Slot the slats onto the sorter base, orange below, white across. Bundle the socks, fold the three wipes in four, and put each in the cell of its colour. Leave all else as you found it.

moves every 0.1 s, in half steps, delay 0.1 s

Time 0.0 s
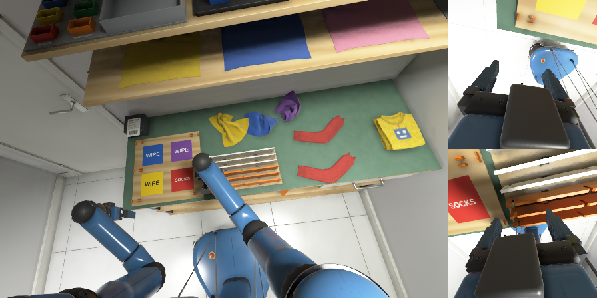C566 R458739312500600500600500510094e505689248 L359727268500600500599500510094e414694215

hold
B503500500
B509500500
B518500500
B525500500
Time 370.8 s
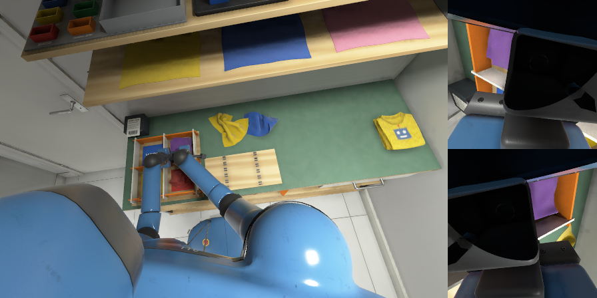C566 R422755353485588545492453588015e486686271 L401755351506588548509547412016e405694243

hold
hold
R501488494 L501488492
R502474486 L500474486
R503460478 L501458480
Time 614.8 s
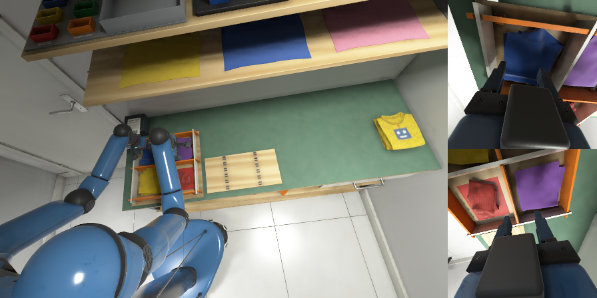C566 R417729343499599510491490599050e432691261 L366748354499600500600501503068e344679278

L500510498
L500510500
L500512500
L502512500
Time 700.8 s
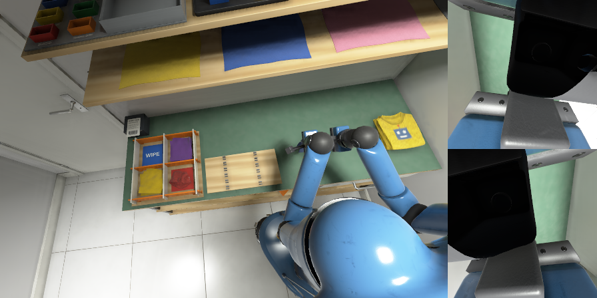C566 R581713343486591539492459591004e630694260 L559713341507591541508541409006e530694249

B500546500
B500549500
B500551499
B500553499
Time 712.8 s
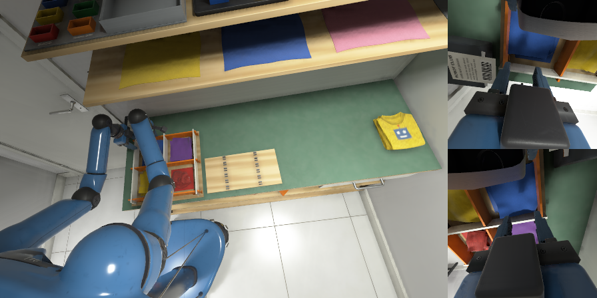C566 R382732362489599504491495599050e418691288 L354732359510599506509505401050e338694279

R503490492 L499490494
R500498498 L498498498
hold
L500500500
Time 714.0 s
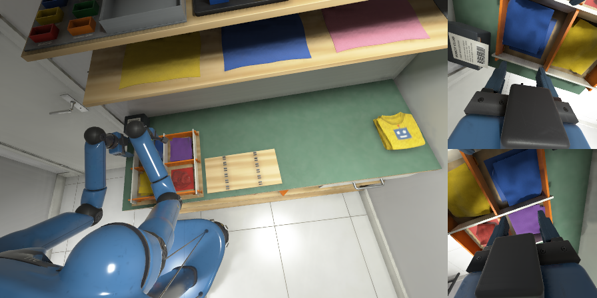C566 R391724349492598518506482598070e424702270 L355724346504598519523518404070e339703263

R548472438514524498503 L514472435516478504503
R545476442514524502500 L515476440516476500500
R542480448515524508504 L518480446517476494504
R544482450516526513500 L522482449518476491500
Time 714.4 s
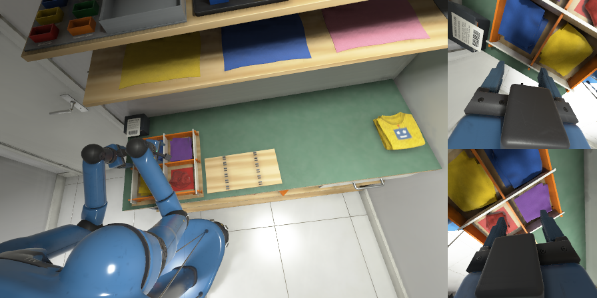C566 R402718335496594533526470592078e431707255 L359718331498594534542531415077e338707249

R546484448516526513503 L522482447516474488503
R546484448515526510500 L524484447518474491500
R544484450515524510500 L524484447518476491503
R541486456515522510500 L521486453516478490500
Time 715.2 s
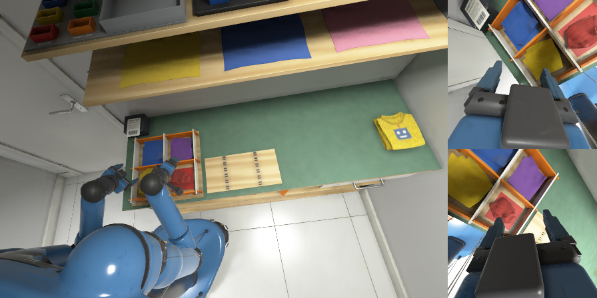C566 R418712317495585552557460572085e443708225 L367712313495585552569541440083e332709230

hold
hold
hold
hold
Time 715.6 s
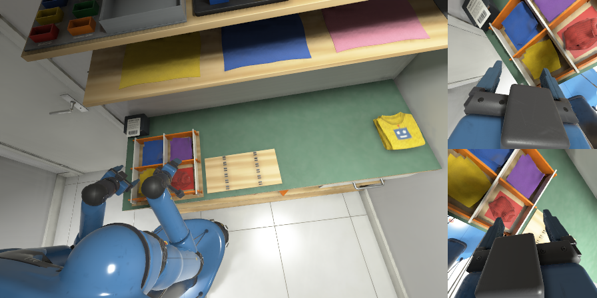C566 R419712317495585552558460571085e443708225 L368712312495585553569541441083e331709230

L499506504498504502500
L500514510493508503493
L500522516489514504500
L499528522485520506485
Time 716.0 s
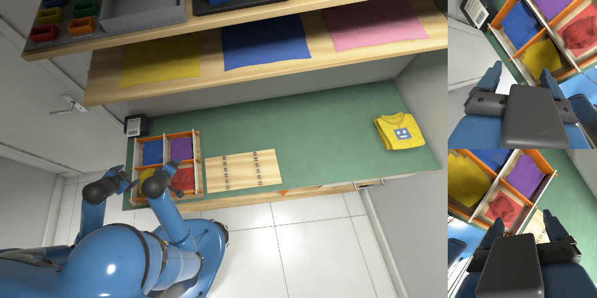C566 R419712316495585552558460571085e443708225 L368714314496586550566540436083e332709232

L500534526482524509500
L500538528480526511491
L499538530480526509500
L499538530480528509492
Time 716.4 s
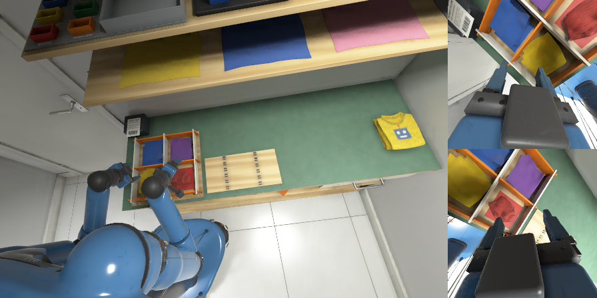C566 R419712316495585552558460571085e443708225 L367722320498593538550534420060e336709239

L499540530478528509500
L499542530479526507491
L499544530479526505500
L502544529479528503494
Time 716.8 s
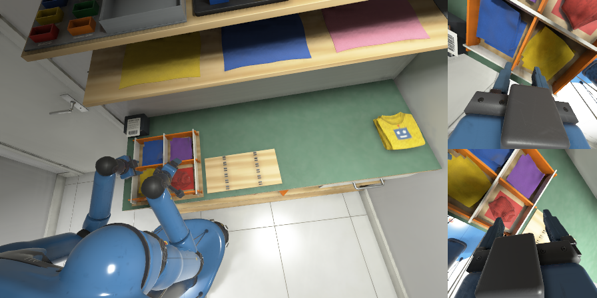C566 R419712316495585552558460571085e443708225 L367733327499598520527520406043e339707248

L500538526479524503500
L501534522484520502497
L500526516488516500500
L500516510492512501500
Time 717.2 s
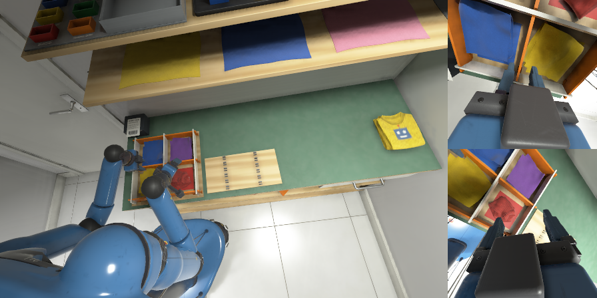C566 R419712317495585552558460571085e443708225 L367740332500600508513508401034e341705256

L501506506496506501500
hold
hold
L500518500
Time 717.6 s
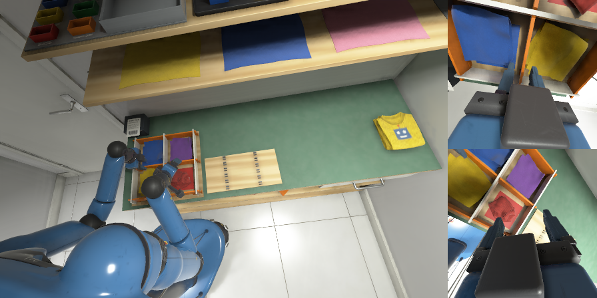C566 R419712316495585552558460571085e443708225 L368741333499600505508505400034e341704258

L500534500502500500497
L500540500
L502540502502500500500
L502540502
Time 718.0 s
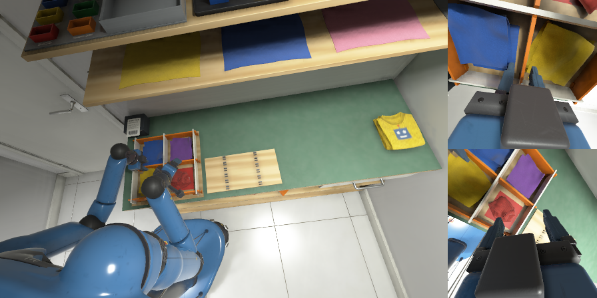C566 R419712316495585552558460571085e443708225 L368750333499600506508506401031e341705256

L500536500502500500500
L500520500
hold
hold
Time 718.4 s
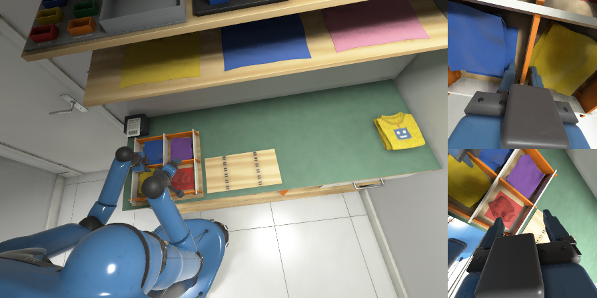C566 R419712316495585552558460571085e443708225 L368755334499600507508507401031e341705255

L500500500500500500497
L500500500500500500496
hold
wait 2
L500500498500500500497
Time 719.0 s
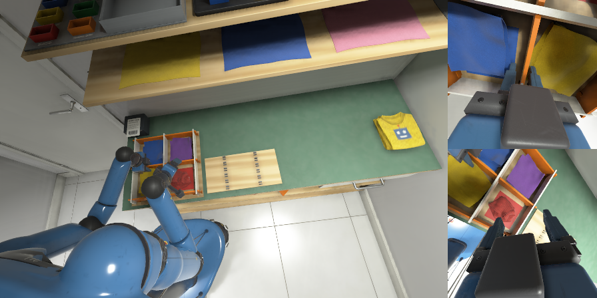C566 R419712316495585552558460571085e443708225 L368755334499600507508507401027e341705255

hold
L500500500500500500497
hold
L500498500500500500497
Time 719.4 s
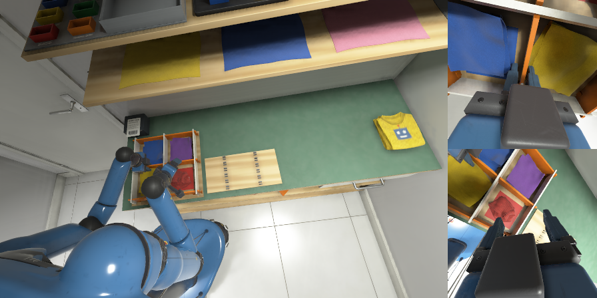C566 R419712316495585552558460571085e443708225 L368755334499600507508507401021e341705255

hold
L500500500500500500497
hold
L500500500500500500497
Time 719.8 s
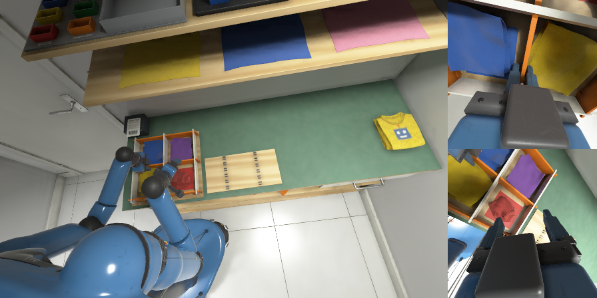C566 R419712316495585552558460571085e443708225 L368755333499600507508507401016e341705255

hold
hold
hold
hold
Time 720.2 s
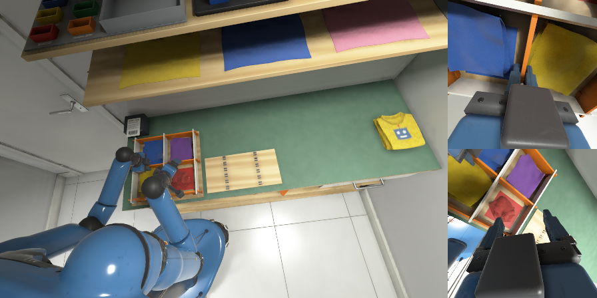C566 R419712316495585552558460571085e443708225 L368755333499600506508506401013e341705255

hold
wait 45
L495498503
L491498503
L488498502
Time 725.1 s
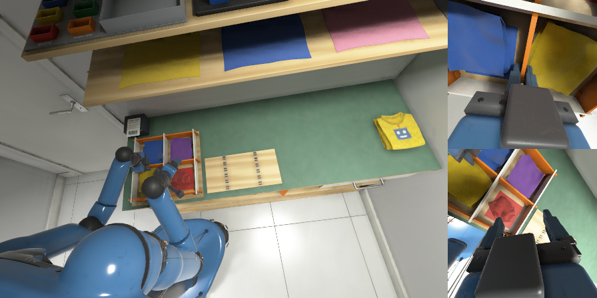C566 R419712316495585552558460571085e443708225 L367755333499600506508506401014e340705255

L488500502
L488500502
L488500502
L488500502502500500500
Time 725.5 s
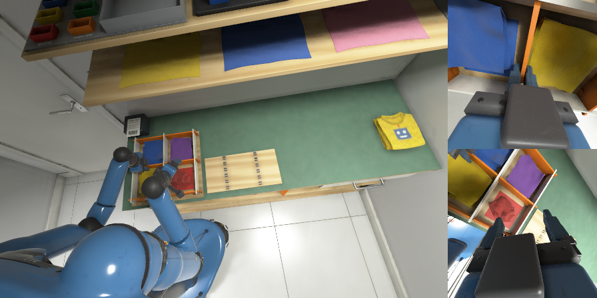C566 R419712316495585552558460571085e443708225 L365755333499600506509506401014e340706254

L490500502
L490500502
L488498502
hold
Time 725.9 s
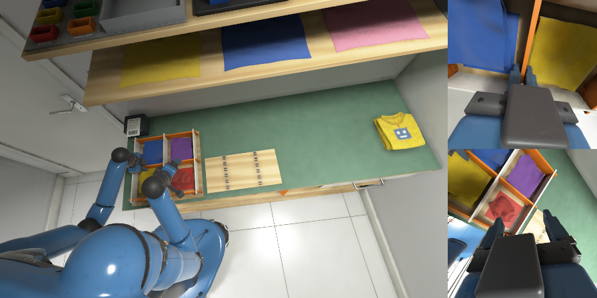C566 R419712316495585552558460571085e443708225 L362755333499600506509506401013e339706254

hold
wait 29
L500500502502500500514
hold
hold
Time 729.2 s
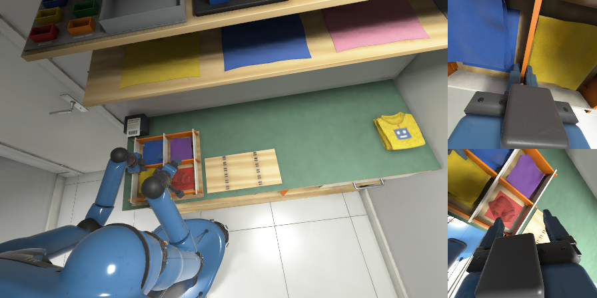C566 R419712316495585552558460571085e443708225 L362755333499600507509507401019e339706253

hold
hold
hold
hold
hold
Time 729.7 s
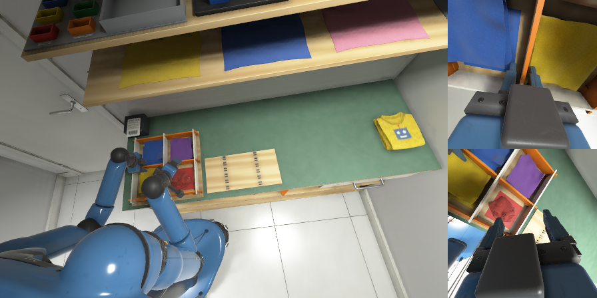C566 R419712316495585552558460571085e443708225 L362755333499600507509507401027e339706253

L500488500
L500476500
L500460500500500498500
L500448500500500498506
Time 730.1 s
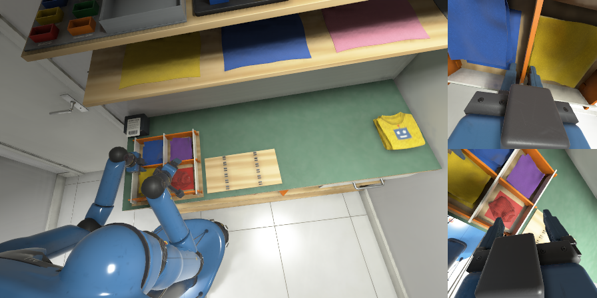C566 R419712317495585552558460571085e443708225 L362748333500600507509507401027e339706254

L503442496502496498500
L503440490506490499518
L505444483512482498500
L506450477519476497516
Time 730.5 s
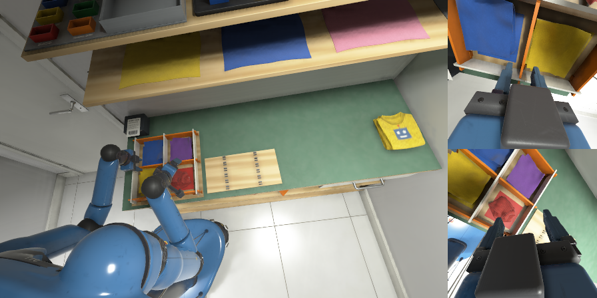C566 R419712317495585552558460571085e443708225 L363737331500599513516513402045e339706252

L506452475521474497500
L508454475519474497507
L508458473519472495500
L506462471519472493507
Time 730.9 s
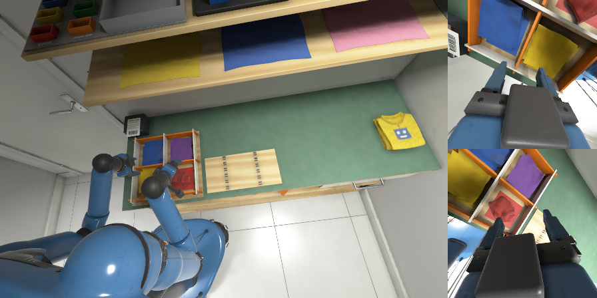C566 R419712316495585552558460571085e443708225 L364727325499596528537527411065e337708244

L506464471519474493500
L508464471518476491506
L507464469518476491500
L507466469518474491505
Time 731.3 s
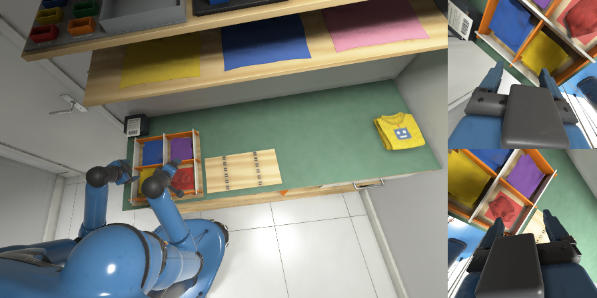C566 R419712316495585552558460571085e443708225 L366717317498590543557536427083e335709236

L506470473518476491500
L506474477515480492500
L503480482511486494500
L502486488507490497500
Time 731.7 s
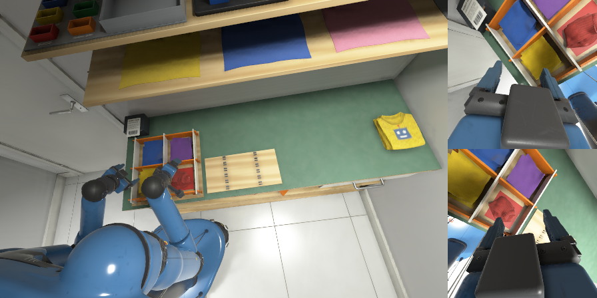C566 R419712316495585552558460571085e443708225 L367712313496585552569540439083e332709230

L501494494
L500498498
L500500500500500498500
hold
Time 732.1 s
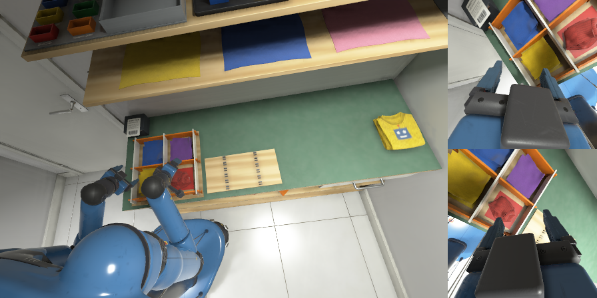C566 R419712317495585552558460571085e443708225 L367712312496585553570540441083e331709230

hold
hold
hold
hold
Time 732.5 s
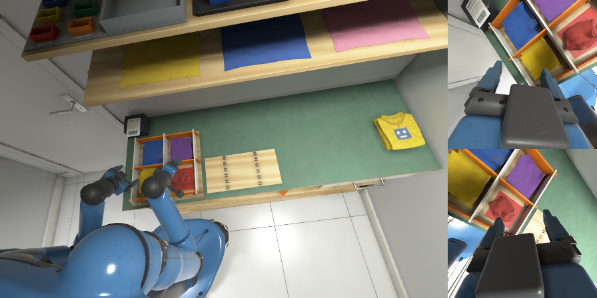C566 R419712316495585552558460571085e443708225 L367712312496585553570540441083e331709230

hold
hold
hold
hold
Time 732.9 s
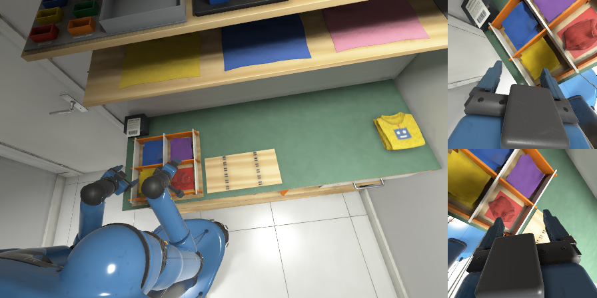C566 R419712316495585552558460571085e443708225 L367712312496585553570540441083e331709230

done
